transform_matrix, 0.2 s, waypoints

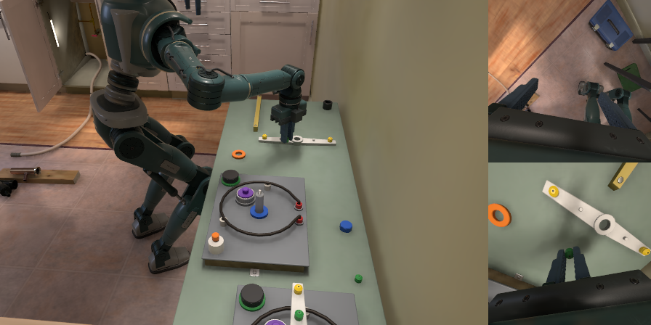R 306 -493 65, -1 0 -100, 99 15 -1, 15. L 387 402 250, 0 0 -100, 0 -100 0, 110. Base. Camera -341 -1345 741, 40 70 -59, 87 -50 0
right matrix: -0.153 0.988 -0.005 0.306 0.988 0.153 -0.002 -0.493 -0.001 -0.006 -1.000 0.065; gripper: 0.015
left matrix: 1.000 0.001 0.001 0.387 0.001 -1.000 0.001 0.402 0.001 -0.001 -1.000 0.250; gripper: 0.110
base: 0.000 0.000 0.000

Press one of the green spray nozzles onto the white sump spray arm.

right matrix: -0.144 0.990 0.002 0.363 0.989 0.144 -0.007 -0.492 -0.007 0.001 -1.000 0.059; gripper: 0.000
left matrix: 1.000 0.001 0.000 0.387 0.001 -1.000 0.000 0.402 0.000 0.000 -1.000 0.250
